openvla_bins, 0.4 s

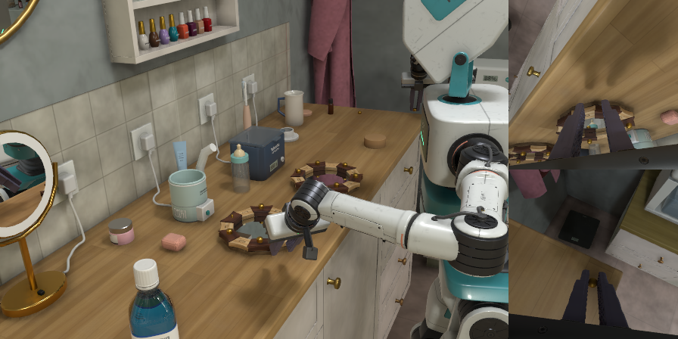R 676 -263 2255, 12 68 72, 98 3 -19, 15. L 64 179 1236, -17 47 87, -95 17 -27, 29. Base. Camera 715, -5 -92 -39

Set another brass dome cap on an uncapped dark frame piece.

98 138 72 106 86 115 0 128 128 128 128 128 128 57 128 128 128
